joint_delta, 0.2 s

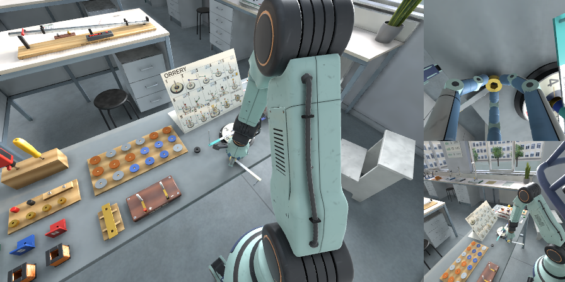R joints 25 27 131 36 11 -5, 353 -156 866, 15 0 -99, 57 -81 9, 23, tips 0 -20 146, 16 9 146, -18 10 146. Torso joints 294. Base. Camera 35 168 1540, 52 -34 -78, -55 -84 0

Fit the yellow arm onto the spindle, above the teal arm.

R499490502479505523485t500517491i477487486m524486485
